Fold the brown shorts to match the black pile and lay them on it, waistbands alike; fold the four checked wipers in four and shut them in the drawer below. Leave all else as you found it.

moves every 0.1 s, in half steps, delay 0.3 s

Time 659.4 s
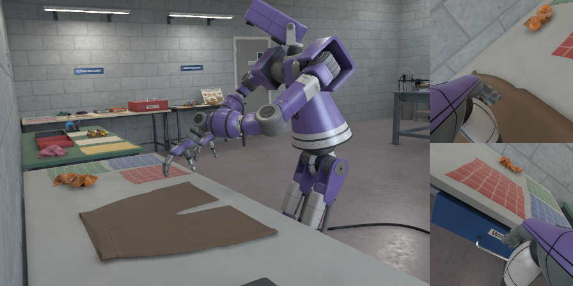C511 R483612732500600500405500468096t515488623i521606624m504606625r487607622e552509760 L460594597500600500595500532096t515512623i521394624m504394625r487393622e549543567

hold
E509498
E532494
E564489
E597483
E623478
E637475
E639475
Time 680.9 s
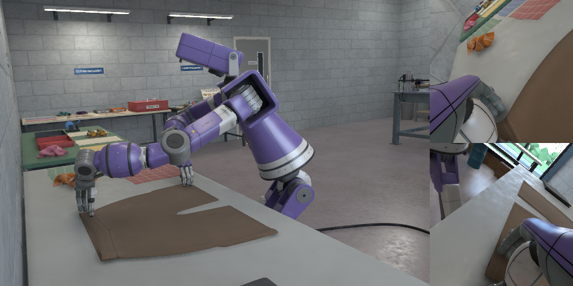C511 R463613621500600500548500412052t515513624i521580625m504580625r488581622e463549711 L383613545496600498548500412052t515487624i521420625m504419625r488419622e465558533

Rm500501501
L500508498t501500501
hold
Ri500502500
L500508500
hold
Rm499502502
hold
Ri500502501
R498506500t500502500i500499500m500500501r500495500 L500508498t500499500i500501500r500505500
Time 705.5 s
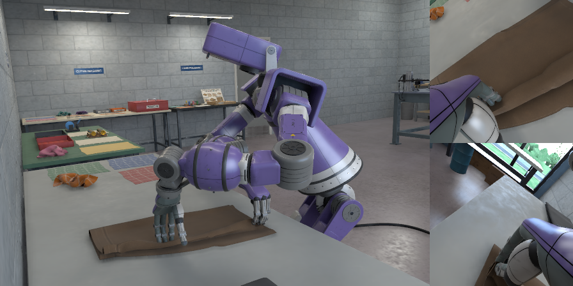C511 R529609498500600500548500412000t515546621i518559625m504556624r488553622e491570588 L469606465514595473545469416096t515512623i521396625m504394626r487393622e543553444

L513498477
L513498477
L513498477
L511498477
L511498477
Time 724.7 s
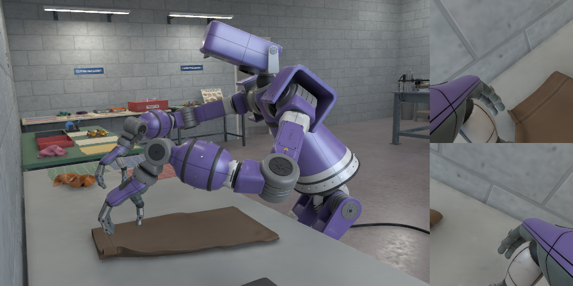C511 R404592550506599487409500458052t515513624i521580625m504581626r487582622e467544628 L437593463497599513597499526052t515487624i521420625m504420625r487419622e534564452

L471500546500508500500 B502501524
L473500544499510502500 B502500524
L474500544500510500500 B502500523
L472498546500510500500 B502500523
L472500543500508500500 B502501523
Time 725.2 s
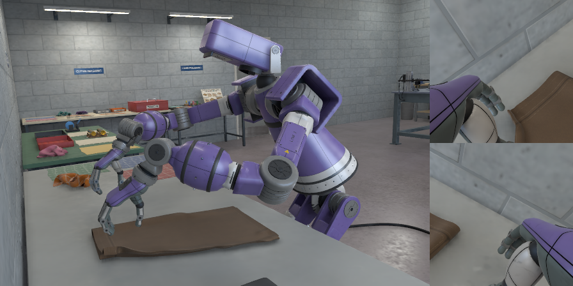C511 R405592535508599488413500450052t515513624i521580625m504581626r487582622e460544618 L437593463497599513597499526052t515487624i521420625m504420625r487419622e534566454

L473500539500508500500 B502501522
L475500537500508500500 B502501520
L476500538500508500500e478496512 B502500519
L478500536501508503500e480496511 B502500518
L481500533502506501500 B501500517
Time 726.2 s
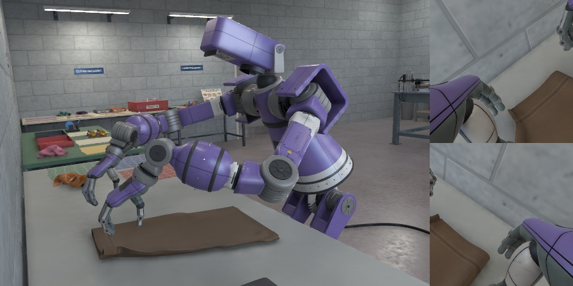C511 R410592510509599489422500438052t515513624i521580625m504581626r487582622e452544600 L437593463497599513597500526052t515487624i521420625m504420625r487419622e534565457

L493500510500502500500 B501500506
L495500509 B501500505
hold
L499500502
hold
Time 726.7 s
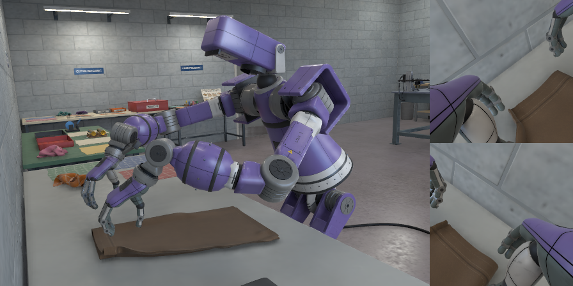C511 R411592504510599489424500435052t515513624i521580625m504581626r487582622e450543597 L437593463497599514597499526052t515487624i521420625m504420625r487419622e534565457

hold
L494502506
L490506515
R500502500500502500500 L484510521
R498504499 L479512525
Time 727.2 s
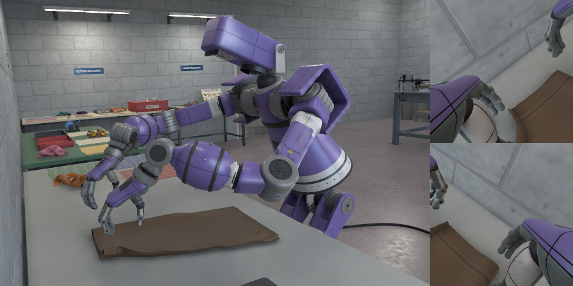C511 R411592504510599489424500435052t515513624i521580625m504581626r487582622e450543596 L437594463497599513596499526052t515487624i521420625m504420625r487419622e534566458

R498504499500502500500 L479516527
R498506499500504500500 L481518526
R498506499 L484520521
R496508498500502500500 L486522517
R495508497500504500500 L487524516
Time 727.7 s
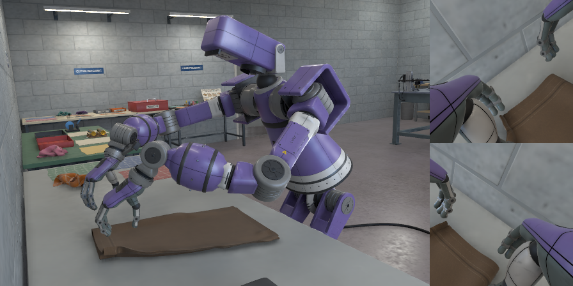C511 R411592504509599489423500436052t515513624i521580625m504581626r487582622e451544596 L432597469497599514596499526052t515487624i521420625m504420625r487419622e529567462

R495510497 L491524513
R495510497502502501500 L493524508499500502500
R495510497501502503500 L495524504
R494512494499502502500 L499530502
R491514491 L502534496
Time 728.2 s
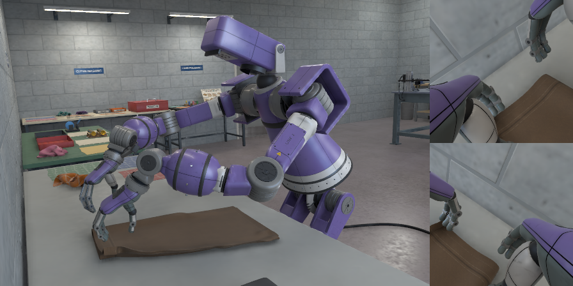C511 R410595503509599489421500438052t515513624i521580625m504581626r487582622e451545594 L428603473497599513596499526052t515487624i521420625m504420625r487419622e527569466

R492514486 L504528493
R493512487 L507518488
R495512488 L511508479
R497510489 L516502470
R497510489 L519500465
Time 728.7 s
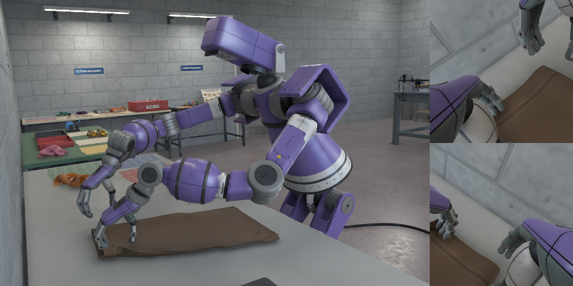C511 R408598501508599489421500439052t515513624i521580625m504581626r487582622e451547591 L428610473496599513597500526052t515487624i521420625m504420625r487419622e529571467

R497510489 L519500465
R498510492 L515500472
R497510494 L508500481
R495514493 L496492491
R495516493 L483484498
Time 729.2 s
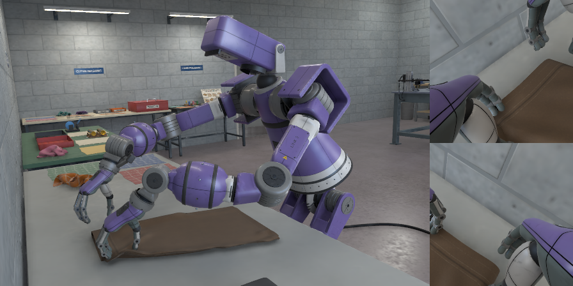C511 R407601498508599489421500439052t515513624i521580625m504581626r487582622e452548587 L433611465496599513597500526052t515487624i521420625m504420625r487419622e533571463

R494516494 L474482502
R495518497 L469484503
R497516496 L471492507
R499512497 L474500511
R499510497 L474504513
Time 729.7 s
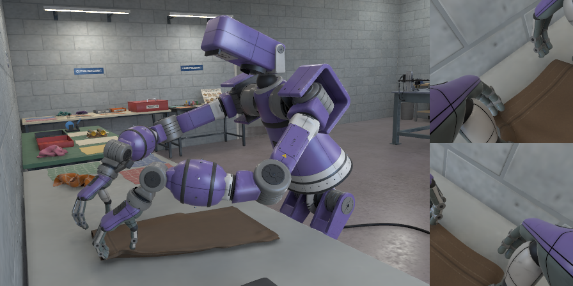C511 R405605496508599489421500439052t515513624i521580625m504581626r487582622e453550584 L430608463496599513597500526052t515487624i521420625m504420625r487419622e528568464

R498510499 L477508513
R500508500 L482510513
R500506500 L486508508
L494506506
L499502502
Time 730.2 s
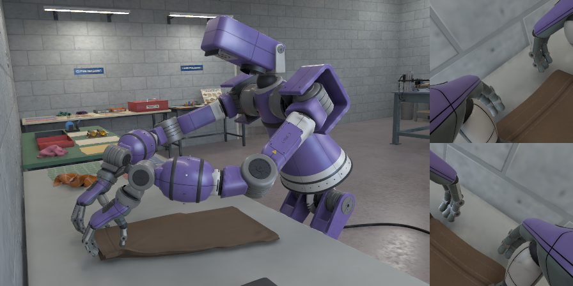C511 R405608496508599489421500439052t515513624i521580625m504581626r487582622e454551583 L423609466497599513597500526052t515487624i521420625m504420625r487419622e522566468

hold
L500500500
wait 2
R500504500503500499500 L498502499499500497500
R500506500505500498500 L498506499498500495500
R501508498507500499500 L497506501497500494500
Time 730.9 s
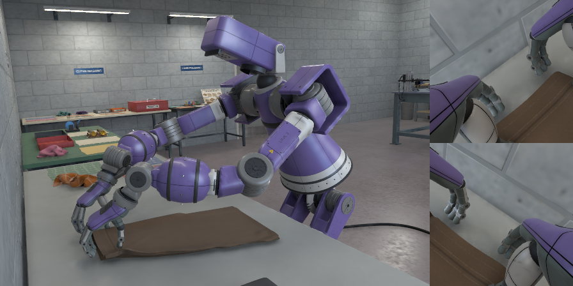C511 R405609496508599489421500439052t515513624i521580625m504581626r487582622e454551583 L421610467496599513597500526052t515487624i521420625m504420625r487419622e521566469

R501510498507500499500 L499506502496500495500
R501510498507500499500 L497506501496500495500
R500508500507500499500 L498506499497498494500
hold
R500502500502500501500 L500502500498500499500
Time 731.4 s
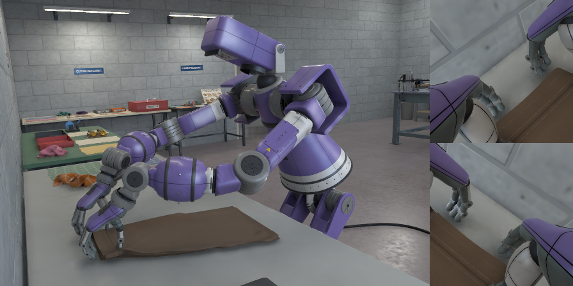C511 R405611496509599495420504439052t515513624i521580625m504581626r487582622e455551579 L421611467501599510596496526052t515487624i521420625m504420625r487419622e519564471

hold
hold
hold
hold
hold
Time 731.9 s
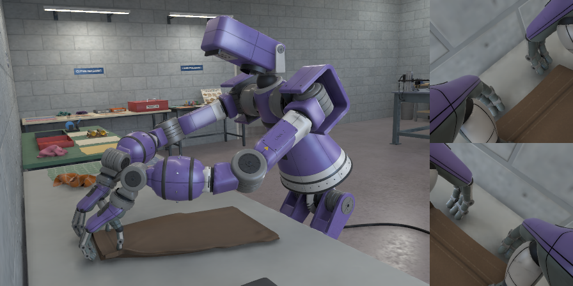C511 R405612496509600497421505439052t515514624i521580625m504581626r487582622e455551578 L421612467503600509596495527052t515487624i521420625m504420625r487419622e518564471

R497500501 L499500502
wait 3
R500502500 L500502500
R500504500 L500504500
R502506501 L500506500
R503508499t500499500 L500508500
R500508500 L499508502
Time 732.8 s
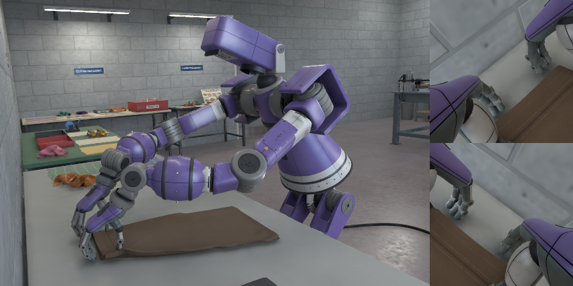C511 R405612496509600497421505439052t515513624i521580625m504581626r487582622e455551578 L421612467503600509596495527052t515487624i521420625m504420625r487419622e518564472

R500510500 L501508503
L502508501t500499500
Lm500499501
Rt499500500m500501500 L500510500
hold
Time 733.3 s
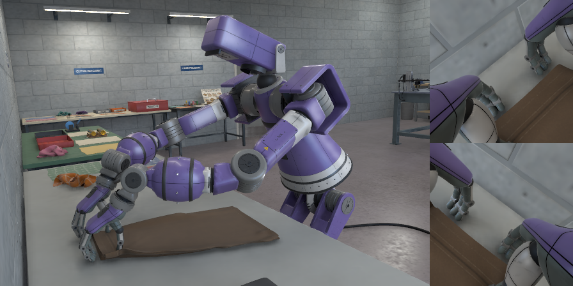C511 R405613496509600497421505439052t515513624i521580625m504580625r487582622e455551578 L421613467502600509596495527052t515487624i521420625m504421625r487419622e518564472

hold
Lm500498501
Rm500501501
Lt501499501
hold
Lt501498501m501497502
R502510501499500502500 L503510499500500500500
L503510499499500502500
R502510501499500502500t500499501m500502501 L502510501499500502500t501499500
R502510501498500504500t500502500i500499500m500499500r500495500 L502512501499502502500t500499499m500501499r500504500
R503512504t501509499i500495499m500497499r500493500 L504512502t501494499i500504500m500503499r500507500
R504512505t502518498i500490499m500494499 L506510501500500500500t501485498i500508500m500506499
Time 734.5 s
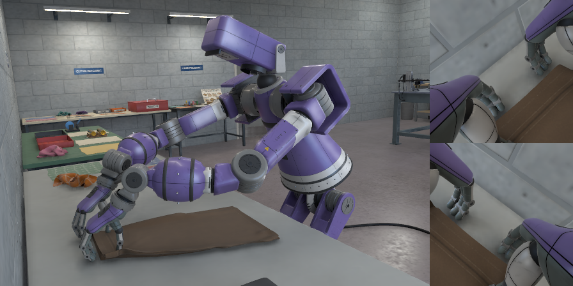C511 R405613496508600496420504439052t515513624i521580625m504581625r487582622e455551579 L421613467501600508596497527051t515486625i521420625m504420626r487419622e519565472

R504510505t503529494i500484498m500491498r500497500 L506508501t502473494i500515498m500509498r500504500
R503510504t500496501i500498501m500497501 L504508500t503474494i500514498m500509498r500504500
R502510501500500500500t499499501i500500501m500498501r500495500 L503508499t500504502i500499501m499499501r500502500
R503508504t500506499i500495499m500495500r500492500 L504506500t500501501i500502500m500502500r500506500
R506510506t501516496i500489497m500493498 L507508499t500492498i500508498m500505499r500507500
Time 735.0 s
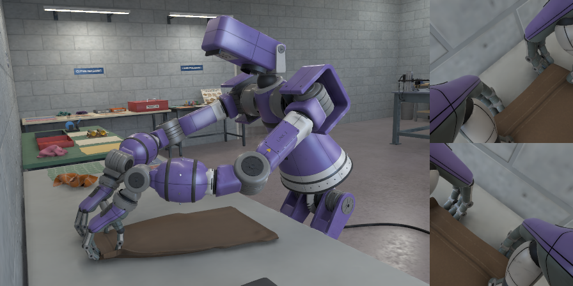C511 R407613496506600495420502439023t516532622i521567624m504573624r487575622e455552581 L422613468501600508596497526024t515468622i521431624m505427624r487426622e520566471

R504510505t502519494i499488497m500492498r500495500 L509510500t501489497m500507499
R503508504t501512497r500496500 L506510501t500493498i500506499r500504500
R503508504t500510497i500492498m500495499 L504508500t501489497i499507499m500506499r500503500
R504508505t500504499i500494499m500496500r500497500 L506508501t501491497r500503500
R504510505t500506498i500492499m500495500r500497500 L506510501t502484494i499511497m500508498r500503500
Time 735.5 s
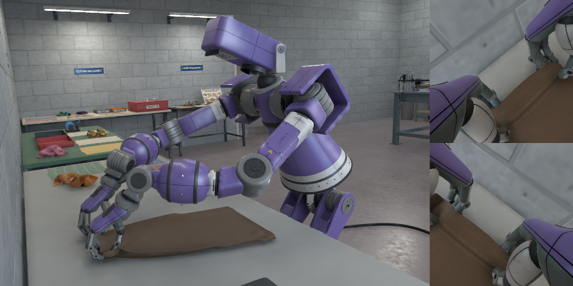C511 R407613497506600495421502439006t517543619i521561623m504566624r487566622e455552582 L423613468500600508596498526011t516461621i521438623m504432624r487434622e522567470

R504510505r500497500 L507510499t501487495i500510497r500503500
R506512506t501513495i500489496m500493498r500497500 Lt502482492i500513496m500508498r500503500
R505512507t500512495i500489496r500497500 L508510498t502483492m500508498r500504500
R505512507t501518491i499486494m501492497 L510512499t503481491i499515495m500509498
R505512507t501519491i499485494m501492497r500498500 L510512499t503480490i499516494m501509497r500503500
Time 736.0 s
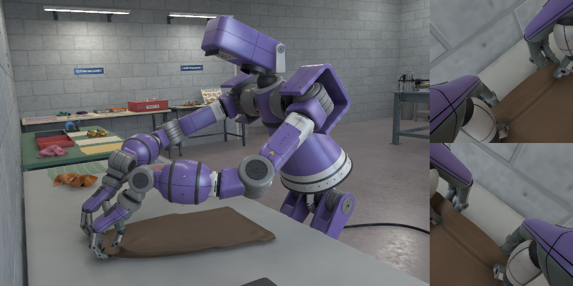C511 R408613497506600495421501439003t517543620i521559624m504563624r487561622e455553583 L424613469500600508597498526003t516457620i521441624m504437624r487438622e523568470

R505512507t501520490i499484494m500491497 L508512498t503479490i499517494m501509497r500503499
R504512509i499483494m500491497r500499500 L508512498t503478489i500518493r500503499
R504512509t501520490r500498500 L510512499m500509497
R505512507t502521489i499482493m500490497 L510512499t503477489i499519493r500503500
Rt502522489i499481493r500498500 L508512498m500509496
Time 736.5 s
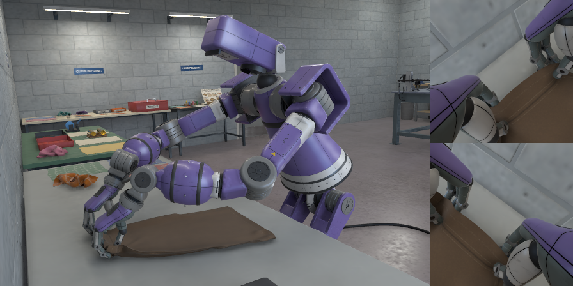C511 R410613498506600495421501439001t518545620i521559624m504562624r487558622e454553585 L425613469499600508597499526001t516456621i520441625m504440624r487442622e524569469

Lt502477488m500510496r500503500
Rm501490496r500499500 Lt503476487i499521491
Rt502523488i500480492r500498500
Rm501490496 Lm501510496r500502499
Li492517493
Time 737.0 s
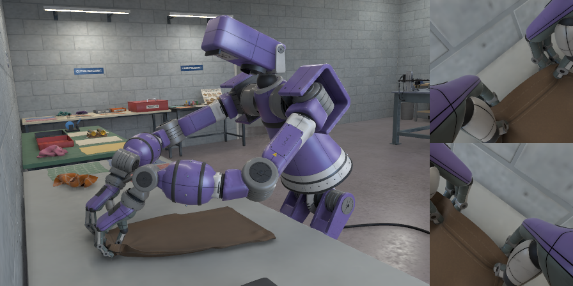C511 R410613498506600494421501439000t517545621i519559625m503560625r487555622e454553585 L426613470499600508597499526000t516455621i521441625m503441624r487444622e525569469

Rm501490496 Lr500502500
Rt504524488
Ri503480492m501489496 Lt503477488i494519492m501510496
Ri503479491
Rr500499500
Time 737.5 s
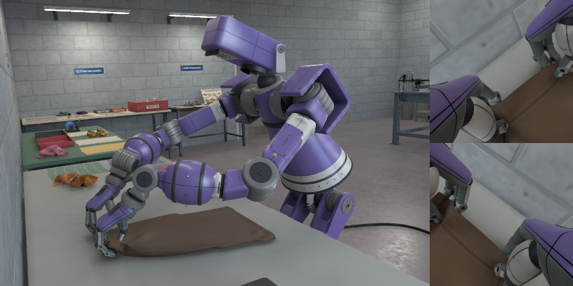C511 R410613498506600495421501439000t516545621i516559625m504560625r487554622e454553585 L426613470500600508597498526000t515454621i525443625m503442624r487446622e525569469

Li501522490
Lt506476487i502523490r501501500
R502512505 L505512496
R503506506 L506504497498500499500
R505498507501502503500t503524487 L509496500497500501500m501511496
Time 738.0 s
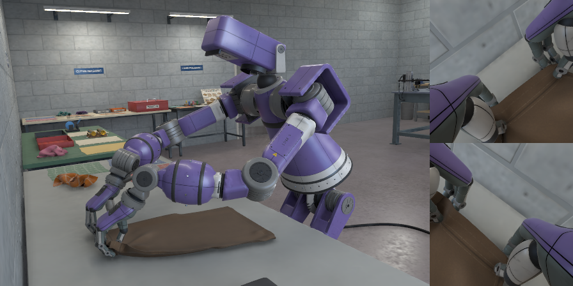C511 R410613499506600495421501439000t516545621i516559625m504560626r487553622e454553585 L426613470499600508597498526000t514454621i519441626m503442625r487447622e525569469

R507484508500502504500 L511484501496498503500
R510474510499500506500 L512472502497498505500r500501499
R511468508499500506500i504478491m500490495 L513466505496500507500
R513468509497500505500 L515466506494500506500r500501500
R515466510496500507500m501490495 L517468507494500506500
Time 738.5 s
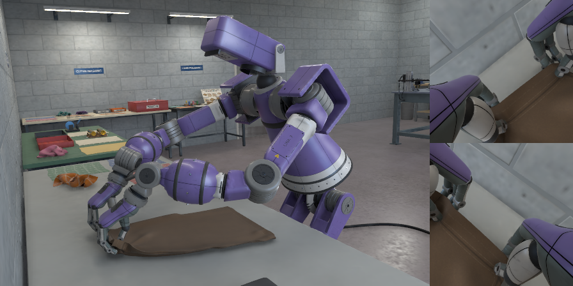C511 R412609500503600494420498439000t516546621i516559625m504558626r487553622e454552589 L428609470497600506596501527000t514454621i520441626m504443625r488447622e527570467

R517468511498500508500r500499500 L519468508496500507500
R519470510496500507500 L520468509498498508500
R520470513496500507500 L520468509496498507500
R520470513496498507500 L520470509496500507500
R523470512498498508500e497488523 L521468511496500507500
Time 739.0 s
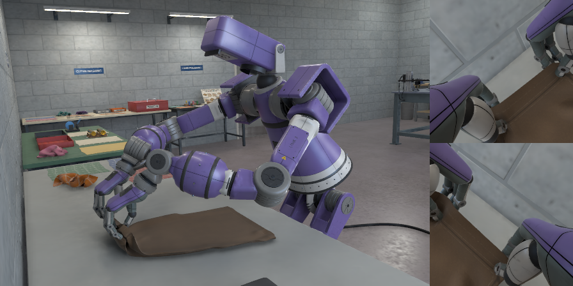C511 R416600502496599491421491439000t516546621i516559625m504558625r487552622e453551596 L432600473490599502596509527000t514454621i520441626m504443625r488448622e533572464

R523472512498500508500 L524470511496498507500
R525472513496500507500 L526472512496498507500
R526472514496498507500 L526474512496500507500
R526474514496498507500 L526474512496500507500
R525476513496500507500 L526476512497500505500
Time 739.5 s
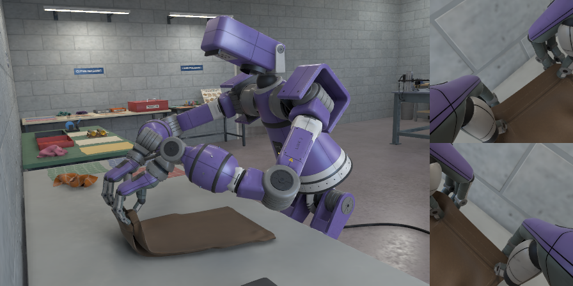C511 R423592505488598487422483439000t516546621i516559625m504558625r487552622e452549602 L438592476483598498595517528000t514453621i520441626m504443625r488448622e538574462

R523480512497500505500 L523478512497500505500
R519486510498500504500 L518484510497500505500
R514490508501500503500 L514490508i499523490
hold
R502498501
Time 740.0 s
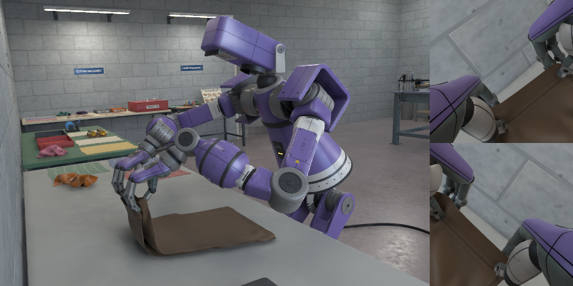C511 R429586508483597484424476439000t516546621i516559625m504558625r487552622e453549607 L444585479476597495593524527000t514453621i520441626m503443625r488448622e542575460

L500500500t504476487m501511495
Lr500501500
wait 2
B499500500
B492500500
B480500500
B466501500
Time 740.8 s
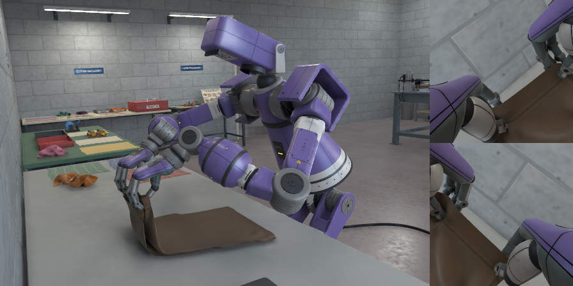C511 R430585509482597484424476439000t516546621i516559625m504558625r487552622e453548608 L445585479476597495593524527000t516453621i525443626m504442626r488449622e543575460

R507496504 B454501500
R505496503499500502500 B445501500
B441501500
B440501500
R500502500 B440500500
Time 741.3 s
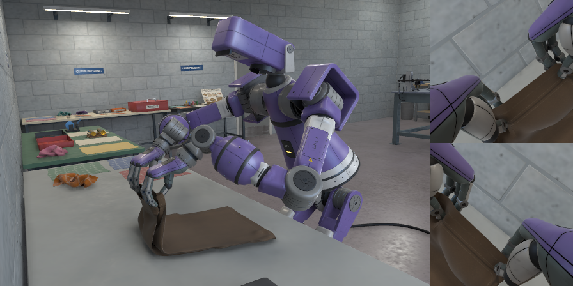C511 R444585516482597484424476439000t516546621i516559625m504558625r487552622e470549617 L460585487476597495593524527000t516453621i525443626m504442626r488449622e560575469

B444500500
B451501500
B461501500
B473500500
B486500500
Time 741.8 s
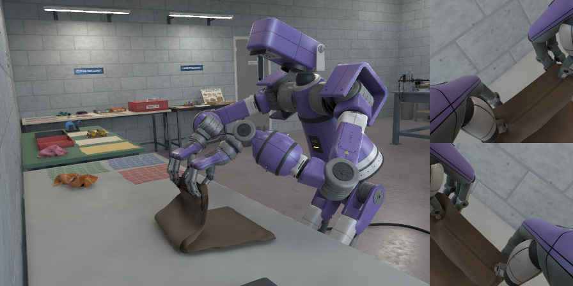C511 R473585532481597484424475439000t516546621i516559625m504558625r487552622e498549631 L488585502476597495593524527000t516453621i525443626m504442626r488449622e588575484

hold
hold
hold
hold
hold
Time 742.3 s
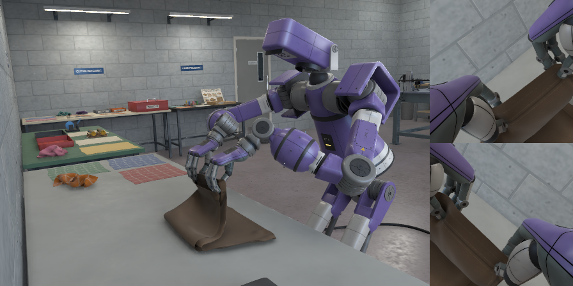C511 R482585536482597484424476439000t516546621i516559625m504558625r487552622e504549635 L497585506476597495593524527000t516453621i525443626m504442626r488449622e594575487

hold
hold
hold
R504500502498500504500 L504500502498500504500
R505502503496500507500 L507502504496500507500
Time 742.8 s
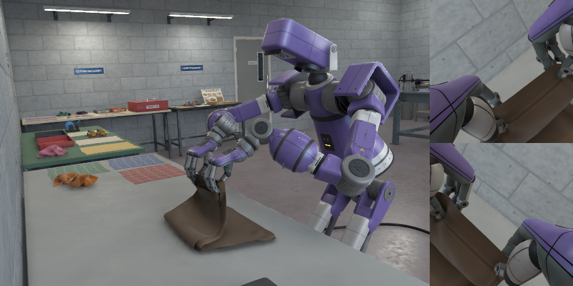C511 R481585536482597484424476439000t516546621i516559625m504558625r487552622e504549635 L497585506476597495593524527000t516453621i525443626m504442626r488449622e594575487

R509506505494500511500 L509506505494500511500
R512508507492498514500 L511508506494498515500
R514508508490498518500t503524487 L512510507492498519500
R515508506490498518500 L514510508490500518500
R515512506490500518500 L516512509490500518500
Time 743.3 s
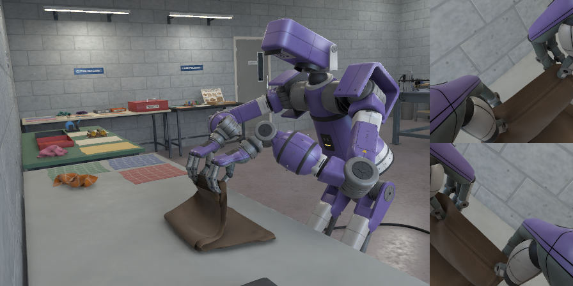C511 R483586537474595480427468440000t516546621i516559625m504558625r487552622e506551637 L498586507469595491591533526000t516453621i525443626m504442626r488449622e599578488

R514514508490500518500 L516512509492500519500
R514514508490498518500 L515514510492498519500
R517514507490498519500 L516514509490498519500
R514514508490500518500e514520512 L514514508490500519500
R514516508490500518500 L514516508492500519500
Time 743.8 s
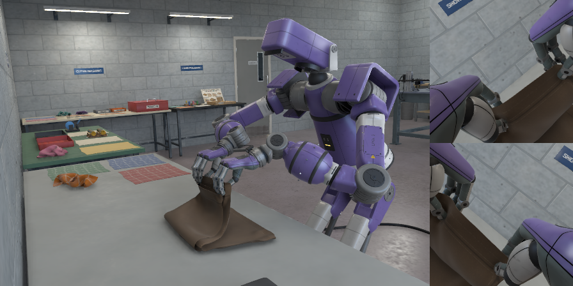C511 R486589538459587471435450443000t516546621i516559625m504558625r487552622e510558642 L502589509453587483583550524000t515453621i525443626m504442626r488449622e609584490

R516516509490500518500 L516518509492500519500
R518518510492500519500 L516518509490500518500
R516518509491500520500 L516518509490500518500e536518522
R515522506490500519500 L516522509490500519500e538518527
R515522506490500518500 L514522508490498519500e536518533
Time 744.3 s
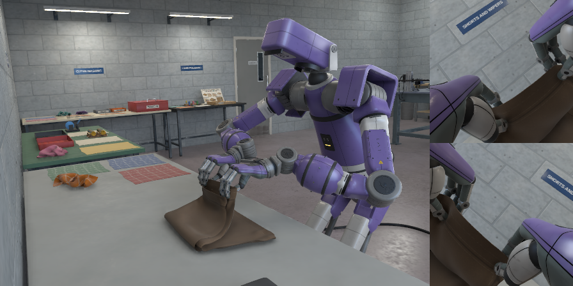C511 R490593540445576464445435448000t516546621i516559625m504558625r487552622e514565645 L505593511439575476573565519000t515453621i525443626m504442626r488449622e620589496

R516522509490500518500 L513522509490500518500
R516524509490500518500 L516524509490500518500
R516526509490500518500 L517524507492500519500
R514526508490500518500 L514524508492500519500
R514524508491500516500t503524487 L514524508491500516500
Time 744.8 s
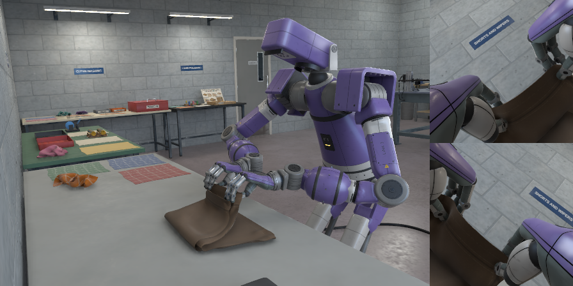C511 R494598542433561458457422454000t516546621i516559625m504558625r487552622e520572647 L509598513427561469561579512000t515452621i525443626m504442626r488449622e630594505

R512518507493500512500 L512520507492500511500
R509514505495500509500 L509514505495500509500
L503508504497500505500
R500502500499500502500
R500500500 L500498500
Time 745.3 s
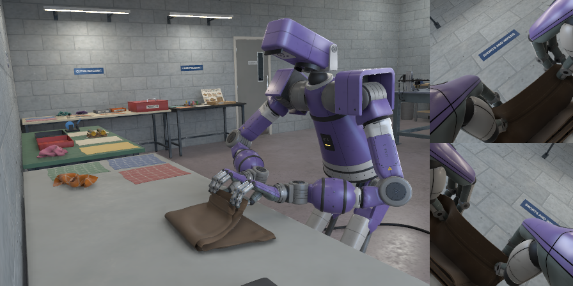C511 R497603544426549453468414460000t516546621i516559626m504558625r487552622e525577646 L512603515420549466550586507000t515452621i525443626m504442626r488449622e636597512

hold
hold
R504500502 L504500502
R507502504 L507502504
R511504506e497498501 L511502506
R514504508 L513502505
